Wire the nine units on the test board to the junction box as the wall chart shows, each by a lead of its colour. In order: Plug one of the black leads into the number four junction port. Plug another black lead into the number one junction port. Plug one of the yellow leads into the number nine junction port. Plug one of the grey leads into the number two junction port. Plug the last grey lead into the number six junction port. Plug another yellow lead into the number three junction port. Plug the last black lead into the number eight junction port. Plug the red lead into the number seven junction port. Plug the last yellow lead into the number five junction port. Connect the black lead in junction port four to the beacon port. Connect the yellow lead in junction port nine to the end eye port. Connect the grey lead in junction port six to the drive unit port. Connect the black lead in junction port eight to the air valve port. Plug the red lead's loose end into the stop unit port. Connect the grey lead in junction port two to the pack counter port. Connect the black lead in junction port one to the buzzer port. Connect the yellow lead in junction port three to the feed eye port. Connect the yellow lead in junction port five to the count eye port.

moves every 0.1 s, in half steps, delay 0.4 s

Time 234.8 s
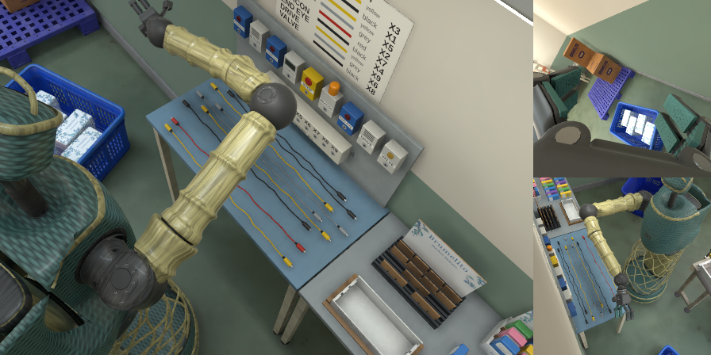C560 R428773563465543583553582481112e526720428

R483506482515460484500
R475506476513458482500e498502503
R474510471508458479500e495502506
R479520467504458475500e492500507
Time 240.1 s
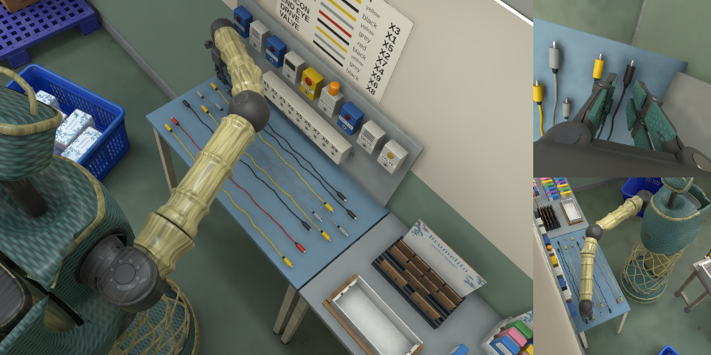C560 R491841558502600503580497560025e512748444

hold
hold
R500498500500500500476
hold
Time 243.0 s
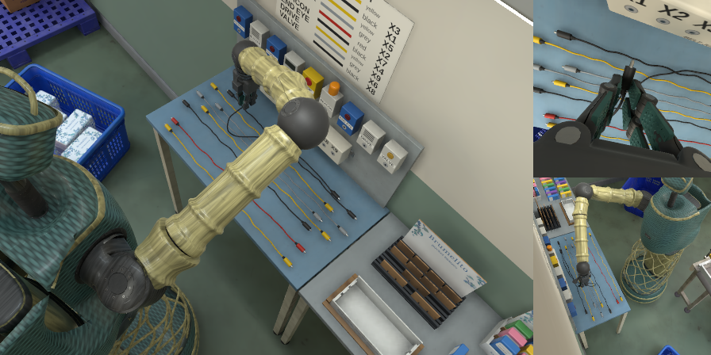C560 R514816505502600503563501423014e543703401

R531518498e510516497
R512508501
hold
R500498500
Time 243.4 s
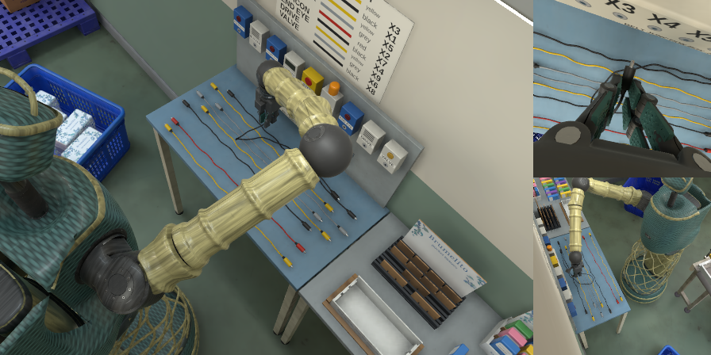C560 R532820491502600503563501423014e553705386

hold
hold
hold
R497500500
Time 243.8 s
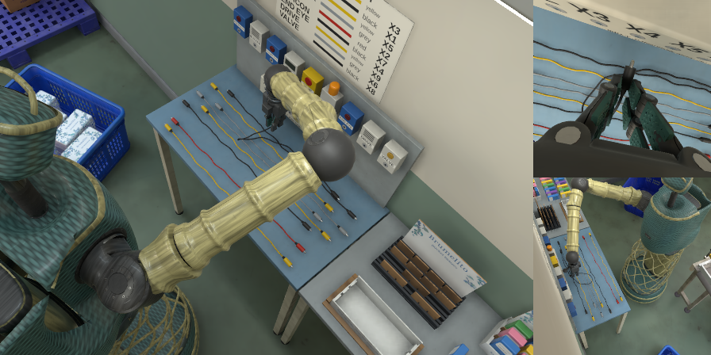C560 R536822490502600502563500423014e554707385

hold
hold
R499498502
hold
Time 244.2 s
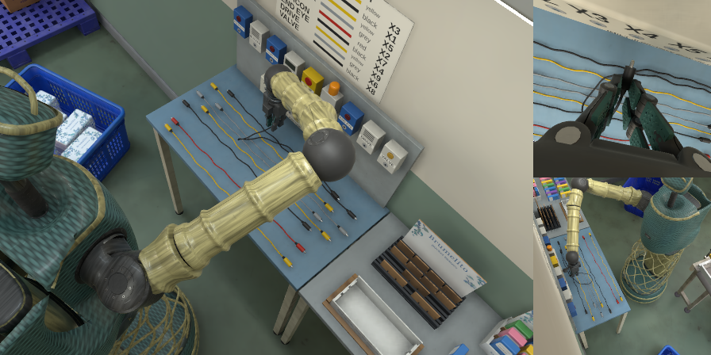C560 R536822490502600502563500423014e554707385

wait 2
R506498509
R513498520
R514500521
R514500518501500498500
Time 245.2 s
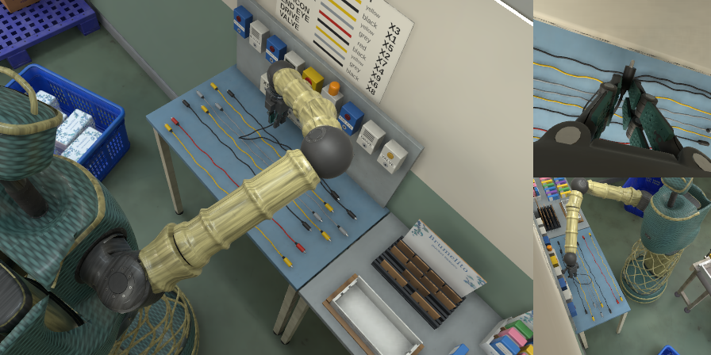C560 R538822494502600502563500423014e553708387

R515500514
R515502514
hold
hold
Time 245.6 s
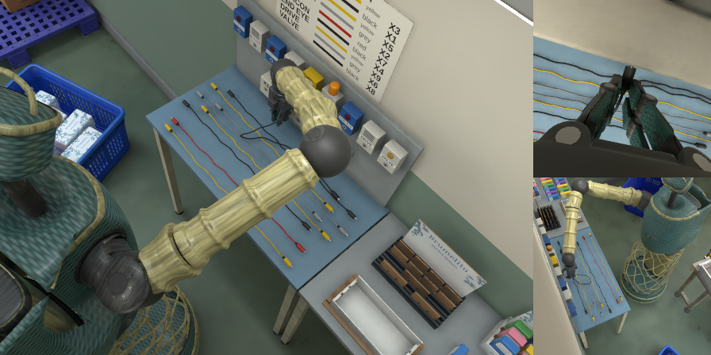C560 R541822496503600502563500423014e553708389

R503502502
R497502498
hold
hold
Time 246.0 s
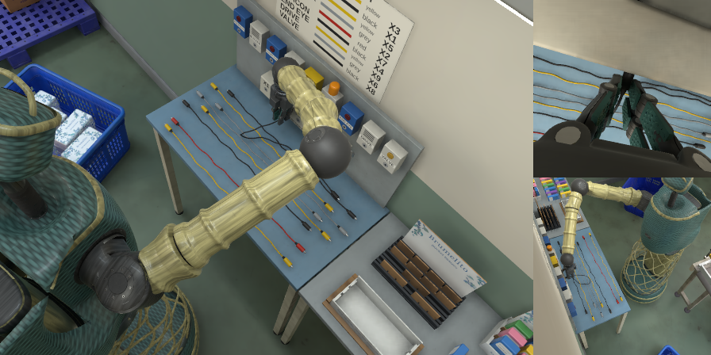C560 R542822497502600502563500423014e553710389

R497500500499500502513
R500500503
R502500501
R498498499
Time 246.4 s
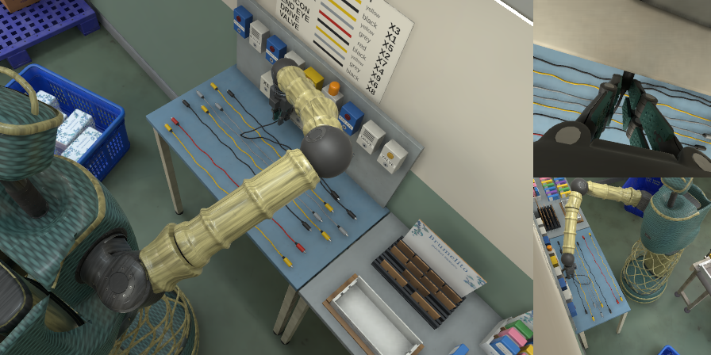C560 R542822497503600503563500423014e553709389

R492490494
R485480486
R477466473
R473458460500502500509e504466461
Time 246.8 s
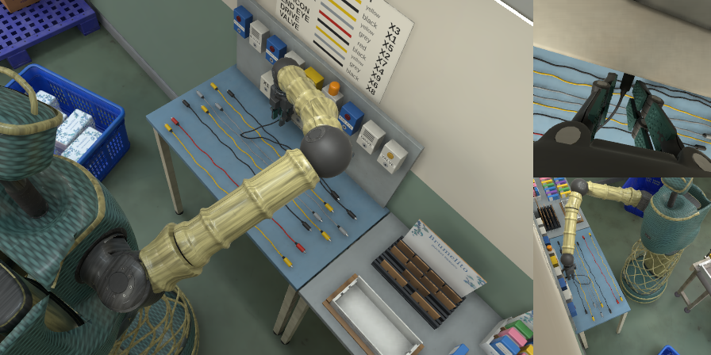C560 R542822497502600503563500423027e553710389

R485464439500508500500e512468444
R507480420500518500500e517472430
R533492402499534502500e522476414
R553498392499548502500e523480402
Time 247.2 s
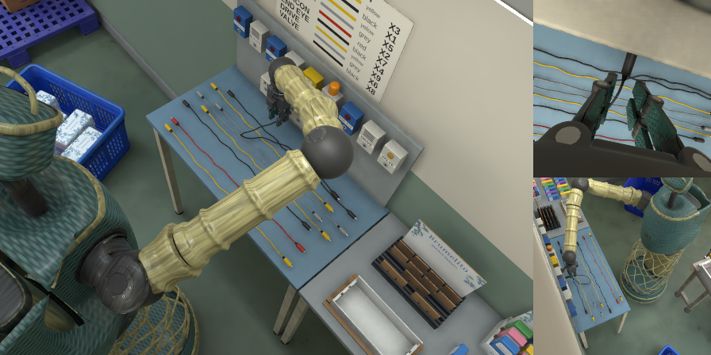C560 R538817493503600503563501422027e553706386

R567500393499560502500e521484401
R578502398499568502500e518490406
R586504404499574502500e516494412
R590506410499578502500e512498417
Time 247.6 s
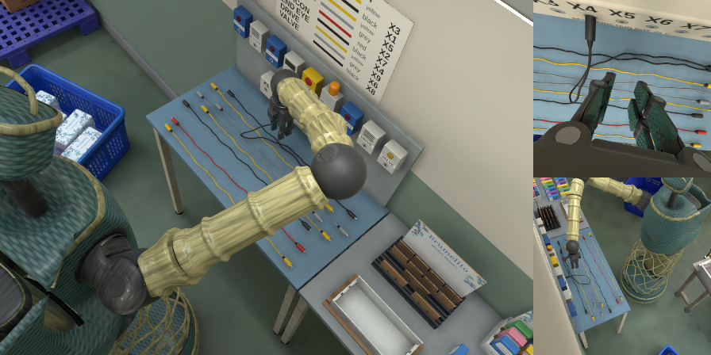C560 R542813474503600503547501412036e557699370

R591506411499578502500e510500420
R592510409499576502500e507504423
R592520414499572502500e507510433
R590536420499566502500e509518447
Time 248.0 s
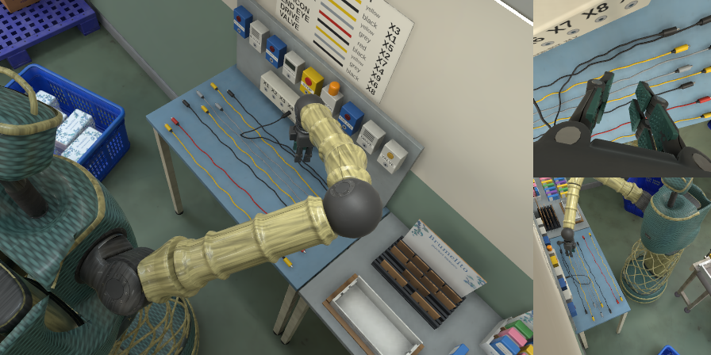C560 R559813452502600502496502400036e561696349

R586558432497556500500e513528465
R576574444498544499500e517536488
R560580463498526499500e518538503
R542572481e516536512
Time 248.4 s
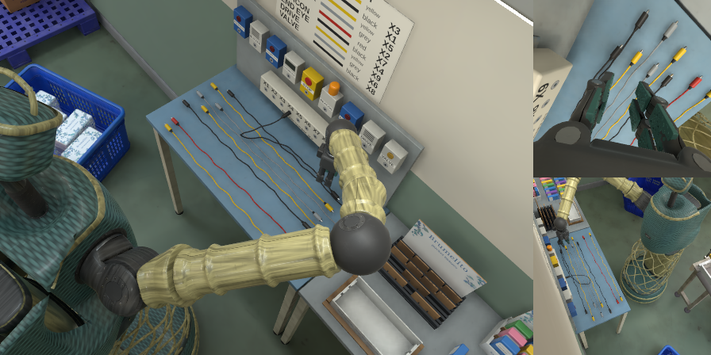C560 R579817432500600501443501418036e563698331

R524552491500502497500e512528514
R512532497
R503514500
hold
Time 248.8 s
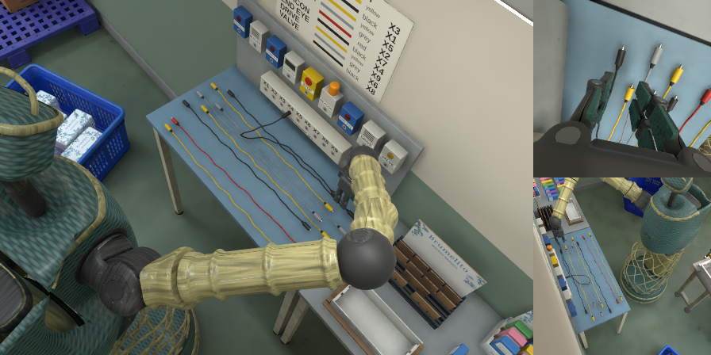C560 R594833422499600499423499436036e567705326

hold
R503508502500506500488
R505520504500512500500
R507536508500516500500
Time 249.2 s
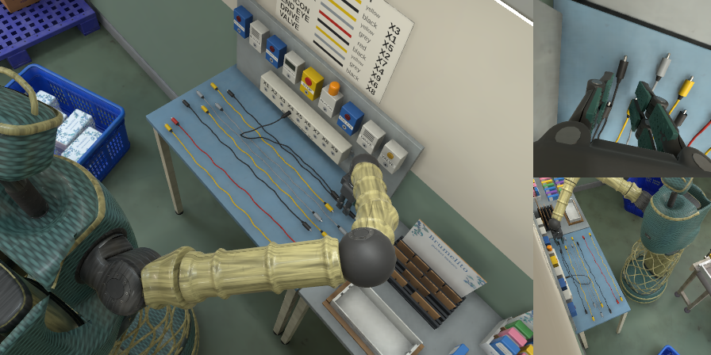C560 R597839421500600499423500437036e568710329

R507544508500518500500e507520528
R504540505500512500500e507520518
R500526500
R498510499
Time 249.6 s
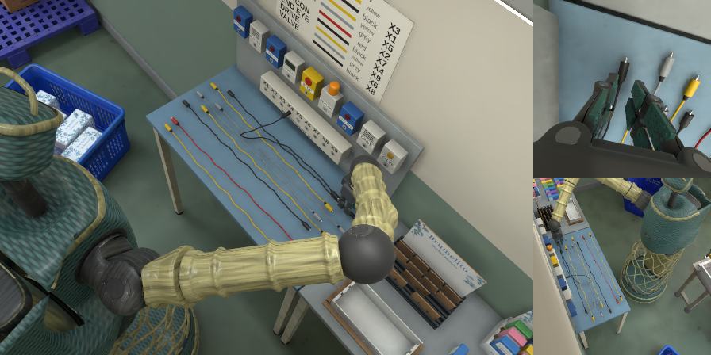C560 R598843421500600499419500442024e569710330

hold
R499500502500500500476
hold
R500500500
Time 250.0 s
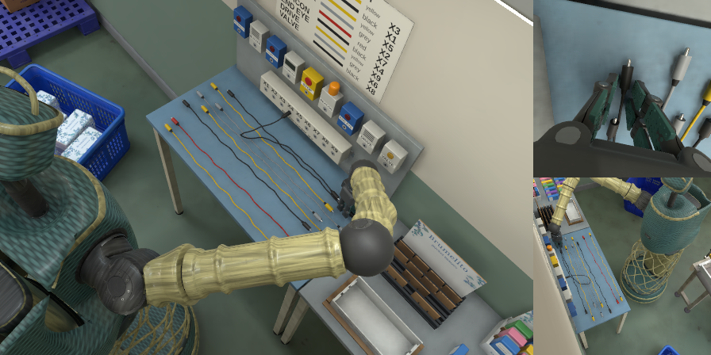C560 R599850422500600499415500448024e570714335

hold
hold
hold
R497486498
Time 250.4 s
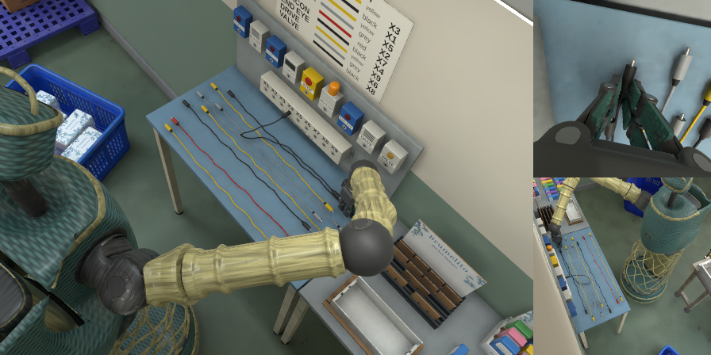C560 R599850422500600499415500448013e570714335

R492468494
R483440490e489468464
R472416484500496500500e483458450
R455396484498478499500e478452439
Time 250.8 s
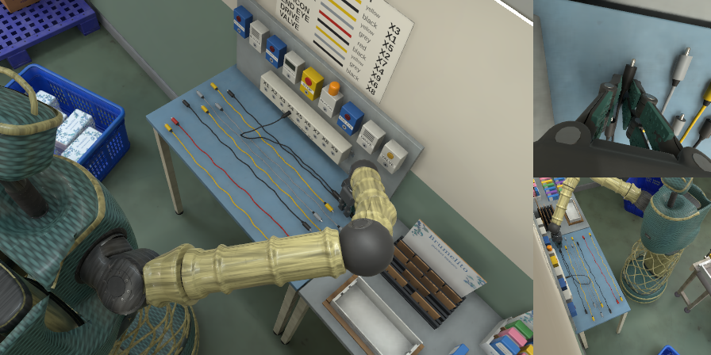C560 R599850422500600499415499447013e570714335

R440390493498454499500e477454443
R427406521498434499500e481462476
R417432548497422500500e488474513
R416462572496416499500e495484546
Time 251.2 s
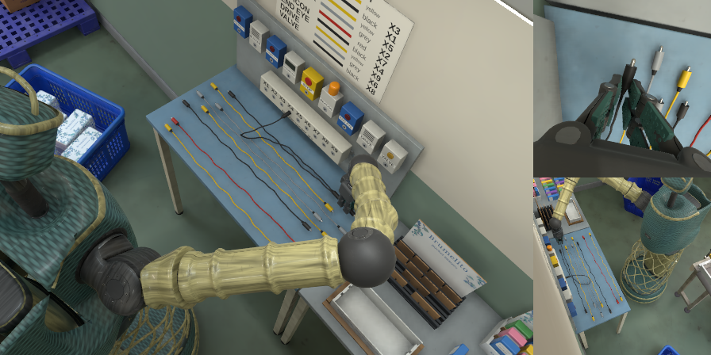C560 R594835419501600500417501444013e567708328

R422482584498414499500e500494567
R424494588498412499500e501502576
R426498589500412500500e502508578
R421500596500414500500e497506585
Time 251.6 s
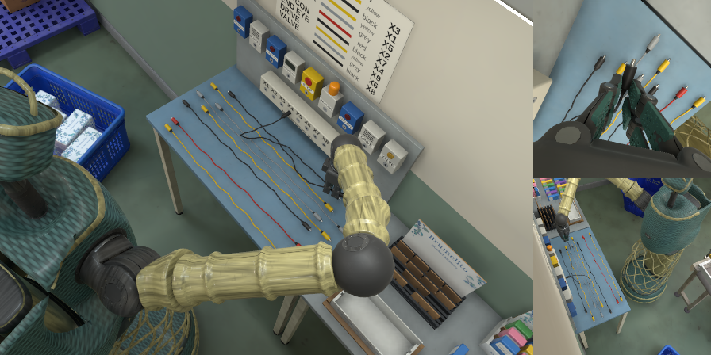C560 R578817426502600500455501411013e563699321

R416500602501418498500e492506594
R414500606501432498500e488506600
R411498606502448501500e480504604
R411500606502472501500e469502612
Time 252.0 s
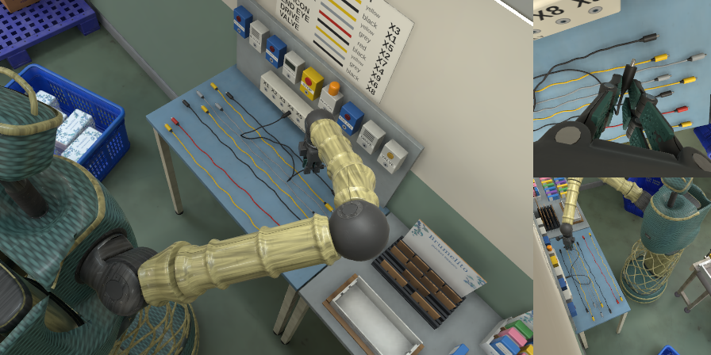C560 R562816445503600500521500402013e563698338

R411500606e461500613
R412498609e455500611
R412500609e450506610
R414502608e447510608
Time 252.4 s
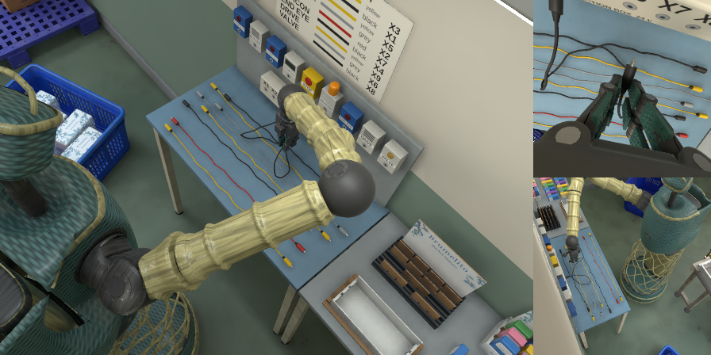C560 R543816468503600502562500422013e560699361

R421506606e445516604
R445518601e454530593
R470528587e466542577
R492528561
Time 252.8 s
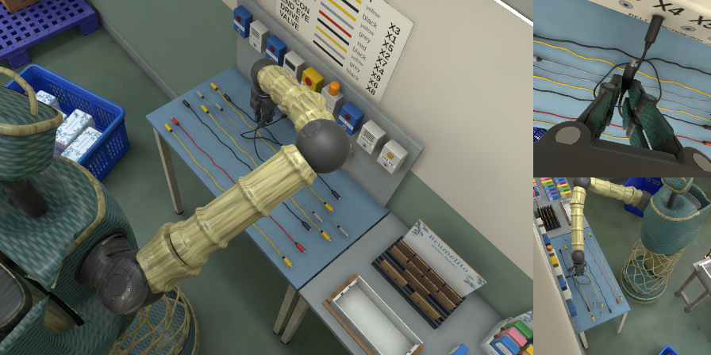C560 R524816492503600502563499423013e550700386

R504520535
R504508515503500500500
hold
R500500500
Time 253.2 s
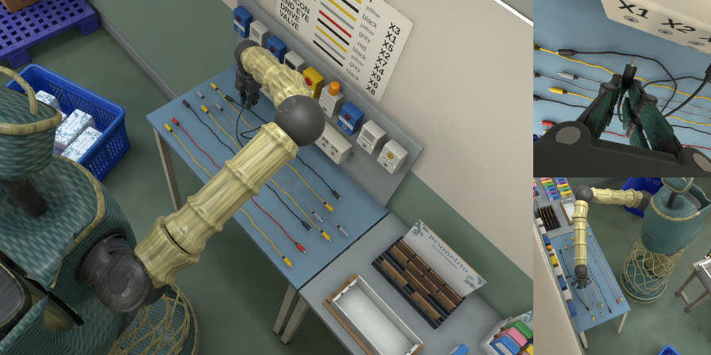C560 R513820513503600501563499423013e540706407

hold
hold
hold
hold
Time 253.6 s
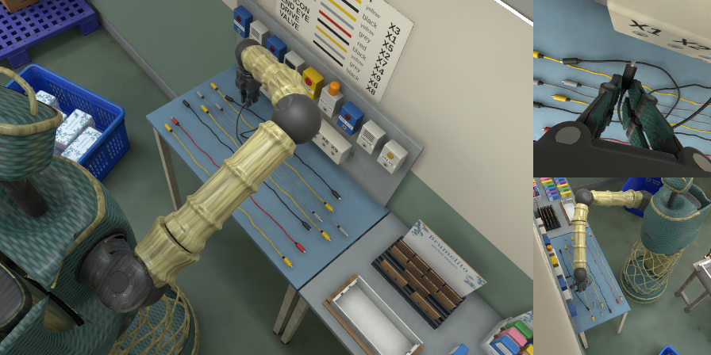C560 R514822516503600503564500423013e538709411

hold
hold
hold
R507498510
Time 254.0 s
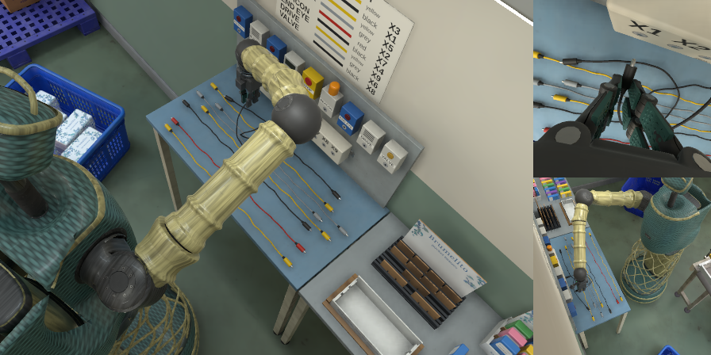C560 R514822516503600503564500423013e538709411

R513498520
R517500520
R516500515
R514498511
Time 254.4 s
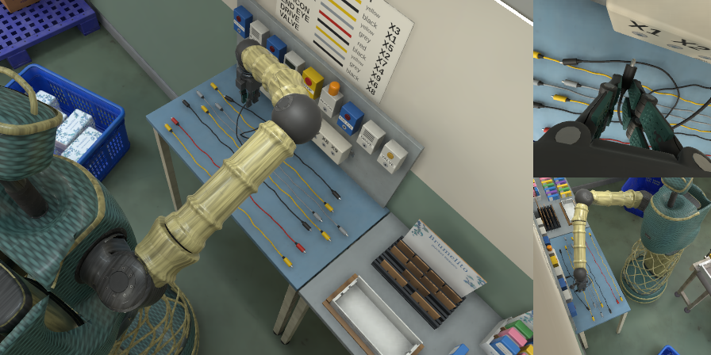C560 R514822516503600503564500423013e538709410

R510498510
R512500511
R515500514e503512502
R515500514
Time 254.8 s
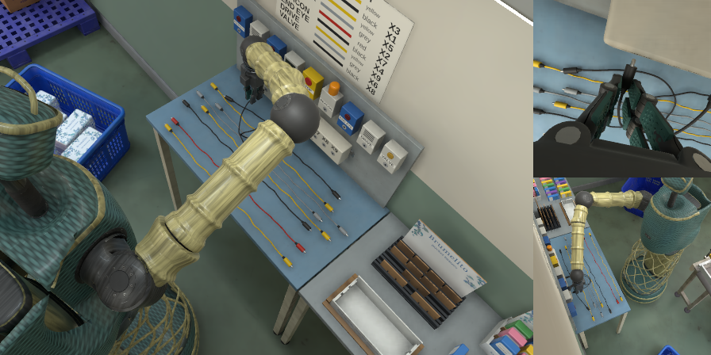C560 R518822520503600503563500423013e538711412

R515500514
hold
hold
R503500502
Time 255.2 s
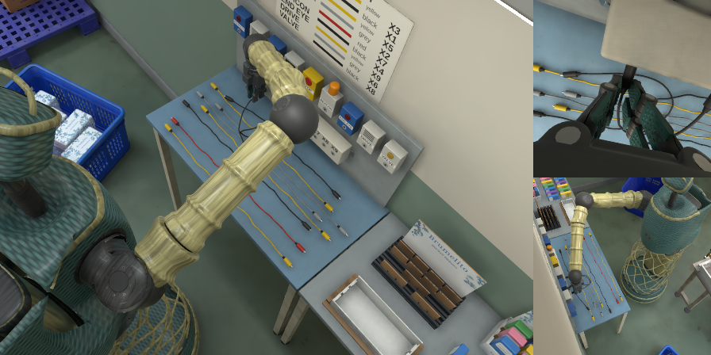C560 R520822521502600502563500423013e538713413

R497500498
R495500496
hold
hold
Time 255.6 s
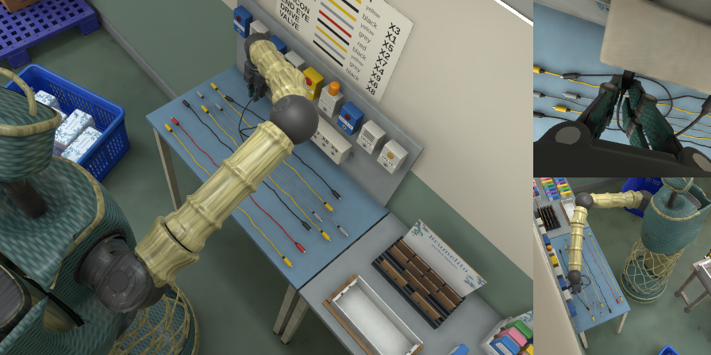C560 R521822522502600502563500423013e538714414

R498498499499500502514
R502498501
hold
R499498502
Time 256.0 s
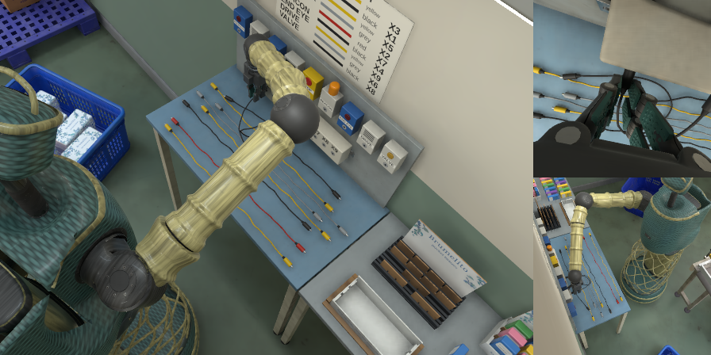C560 R521822522503600503564500423013e538713413

R492490494
R481478486
R463462480501492498500e499470484
R444454481500480500509e495468486
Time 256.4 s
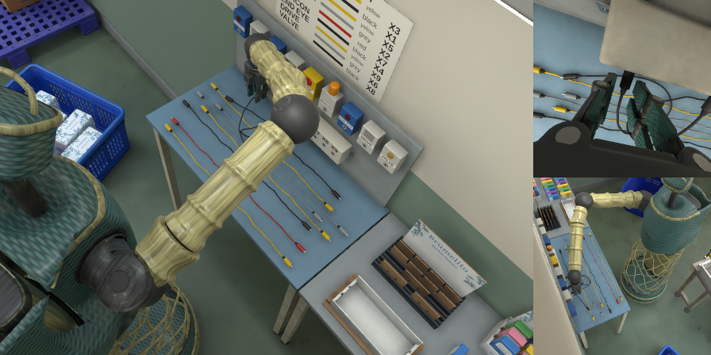C560 R521822522502600502564500423028e538713413

R425466504497456500500e486490509
R413486530497434500500e475514536
R419500555497420500500e469534552
R434506568497414500500e466550559
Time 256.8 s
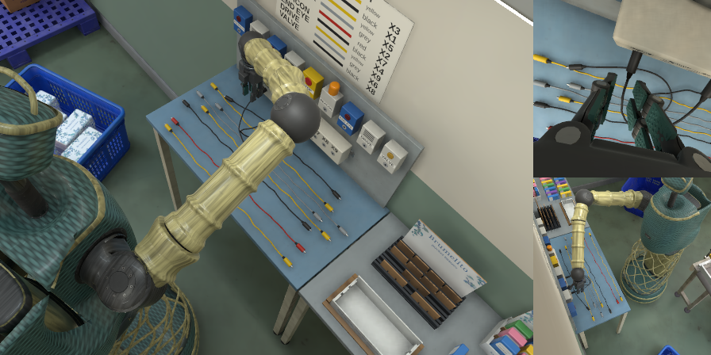C560 R515816519503600503567501426028e537709411

R448512576497412500500e463562563
R457522578497412500500e462570561
R461550573500412500500e459576562
R467574565500416500500e458582556
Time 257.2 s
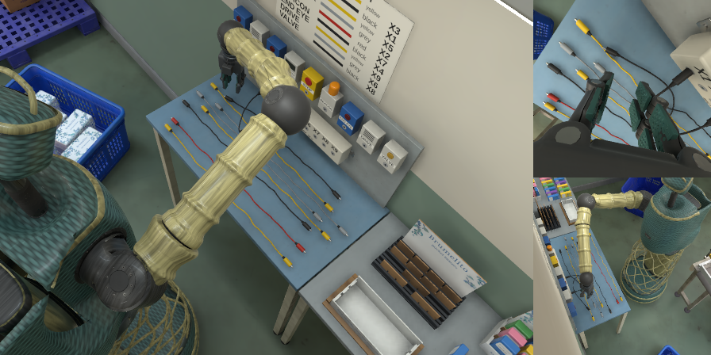C560 R498813527501600502595500469037e533710417

R473586550500434500500e465586547
R481588536500456500500
R489568522503478500500
R494542511
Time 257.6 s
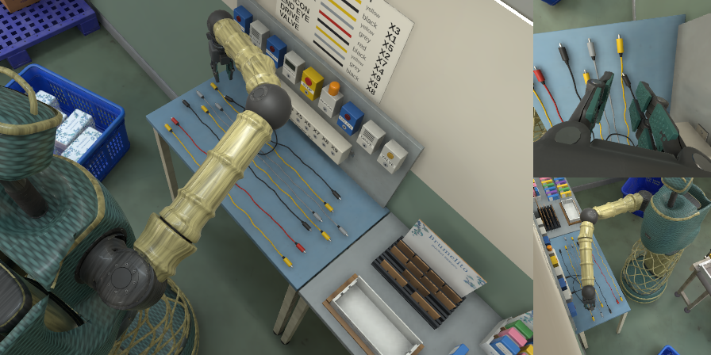C560 R488821543500600501593500536037e524725431

R498518503
hold
hold
R500500500
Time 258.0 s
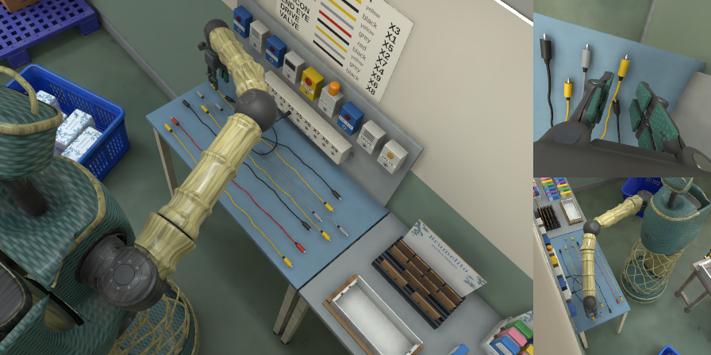C560 R485837551499600500579500561037e516741440

R500502500500500500488
R498510499
R498520496
R496536495500498500500
R495546496500496500500e500532503
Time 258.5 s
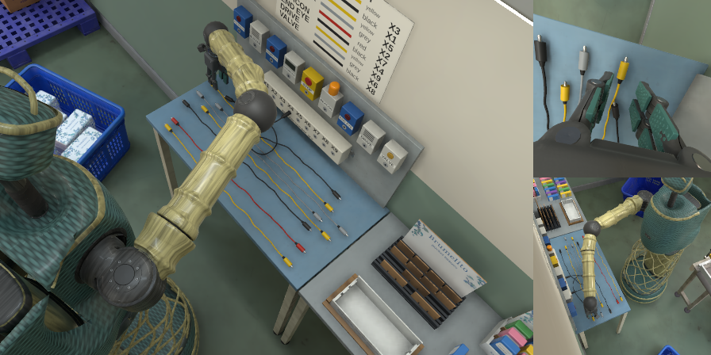C560 R484839551499600501580500561037e516742440

R497542498
R500528500
R500510500
hold
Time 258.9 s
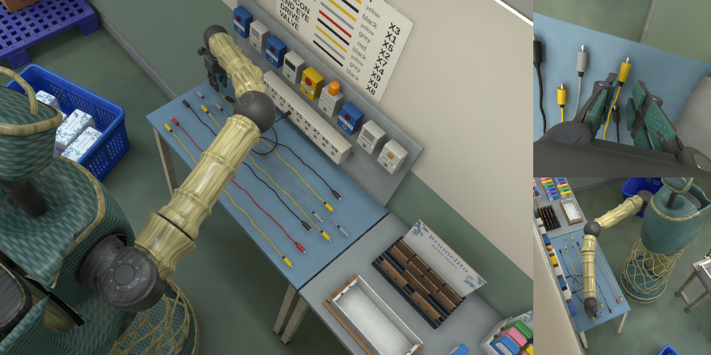C560 R484843550499600501579500561025e516745441

R500500500500500500476
hold
hold
hold
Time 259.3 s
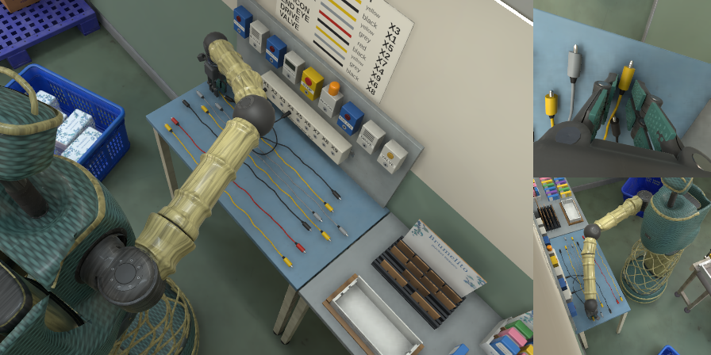C560 R484850550499600501578500562025e515749442

hold
hold
hold
hold
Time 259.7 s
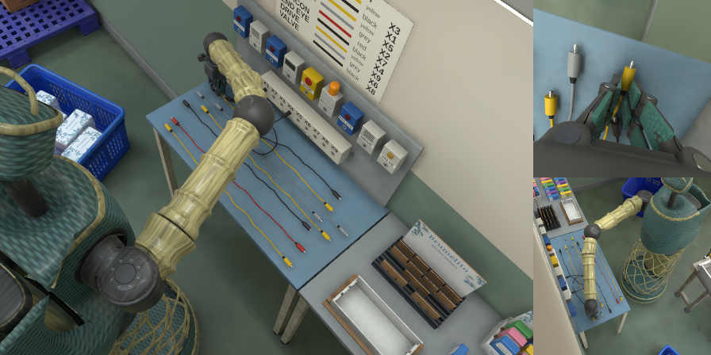C560 R484850550499600501578500562014e515749442

R498488499
R498472499
R498444496
R496422492500502500500e511452488
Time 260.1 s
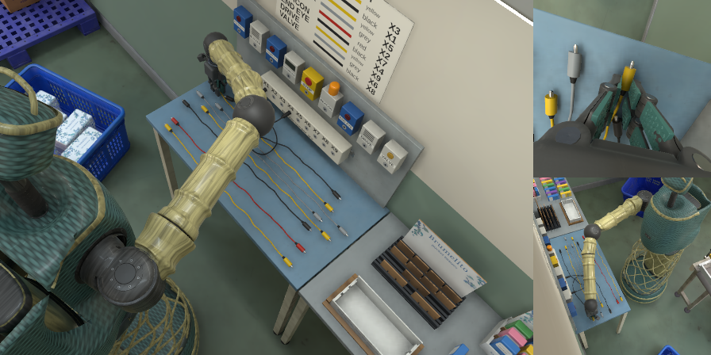C560 R484850550499600501578500562014e515749442

R496402479500514500500e521434476
R499394464500528500500e528420466
R517404443500544500500e543416449
R539426427499558502500e553420435
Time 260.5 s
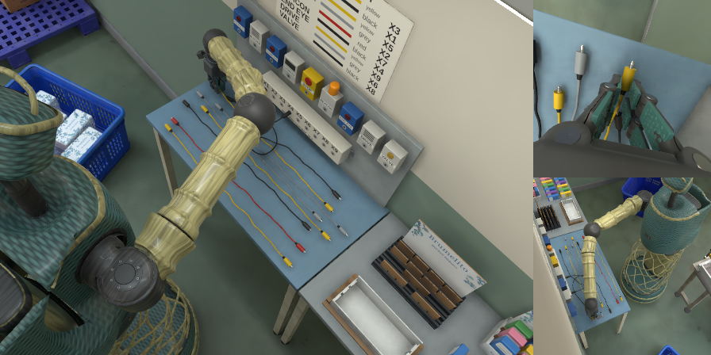C560 R483844550499600501578500562014e516744441

R562456414499570502500e562432424
R575480406499578502500e565444419
R579494404500580500500e561450418
R578498406500582500500e552452419
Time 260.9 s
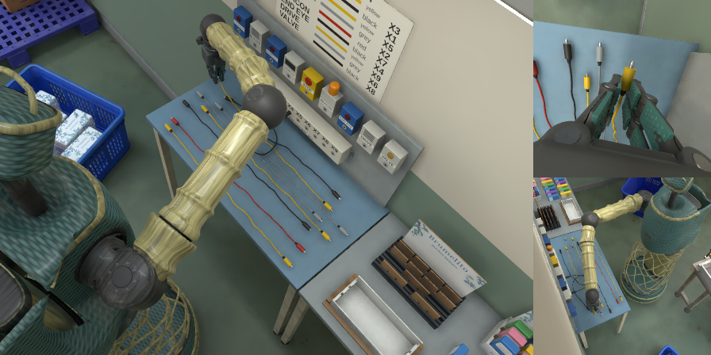C560 R484822542500600502589499545014e523727433

R580500405500582500500e546452417
R582500404502578501500e543454415
R583500402502570501500e543460412
R584500400500560500500e541468411
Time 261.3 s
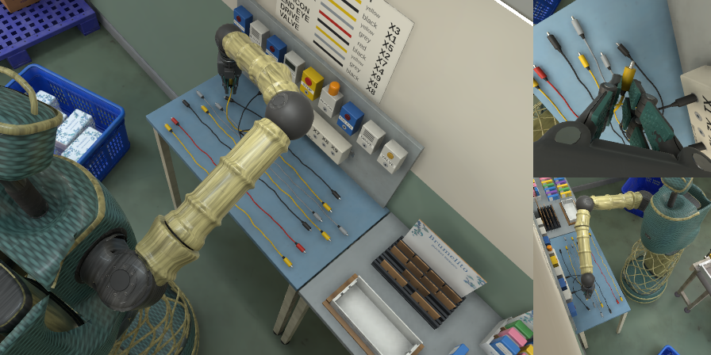C560 R499816522501600503599499489014e536714415

R586500402498538499500e541478408
R583502402498518499500e542488404
R583500402497508500500e542494399
R584500400e542502397
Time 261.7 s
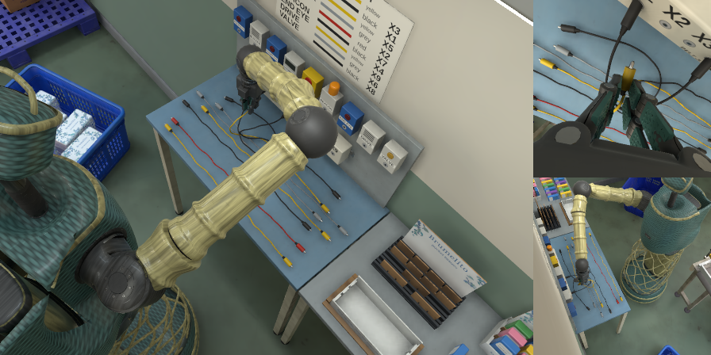C560 R517816501502600504577501436014e546704396

R583500402e539506394
R583502402e534510393
R585504406e530516395
R586508414e524520404
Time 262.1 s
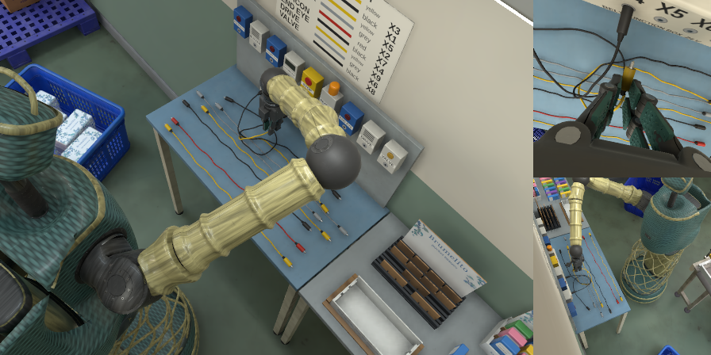C560 R535816479503600503563501422014e556700374

R583520439e519524434
R572528467e515526466
R551528485
R528518499
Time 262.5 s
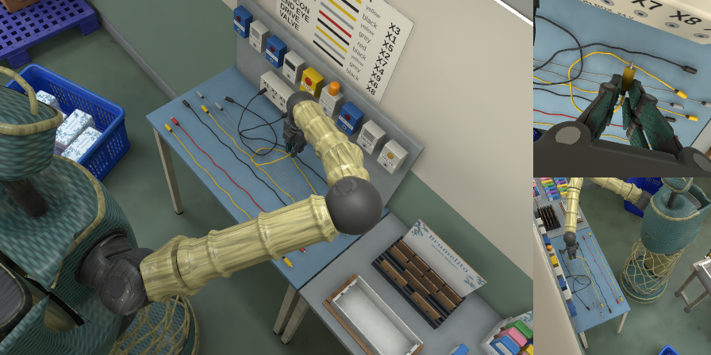C560 R554816457502600503563501422014e564703350

R512506501
hold
hold
hold
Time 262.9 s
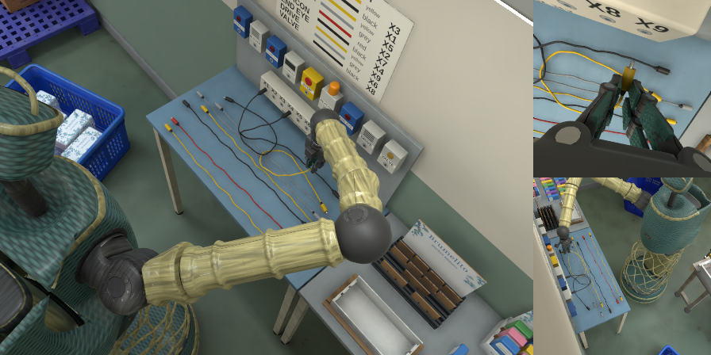C560 R569822448502600502563500422014e567708340

hold
R506498512
R512496521
R516498522
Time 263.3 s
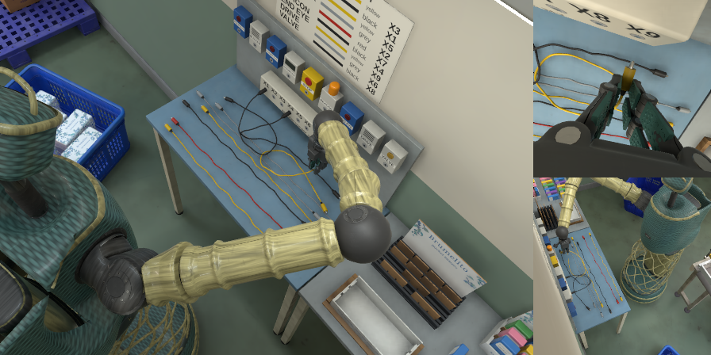C560 R571822448503600502563500422014e568709340

R517498518
R513498512
R510498510e503508502
R512498511
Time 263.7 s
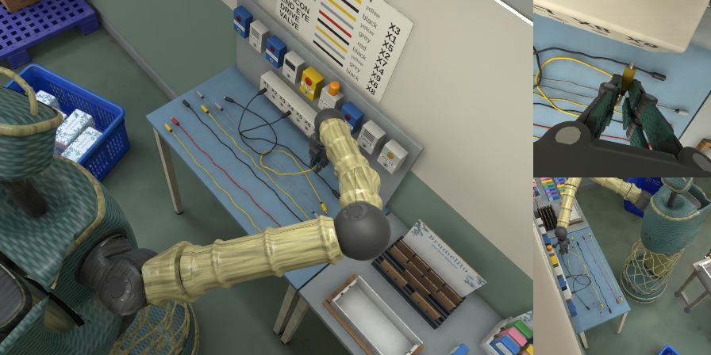C560 R572822450503600502563500422014e567709343

R515500514
R515500514
R515500514
hold
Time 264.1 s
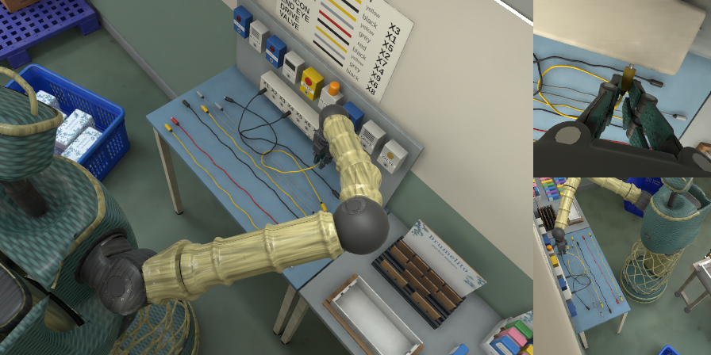C560 R575822453503600502563500422014e568710345

hold
R503500502
R498500499
R497500498
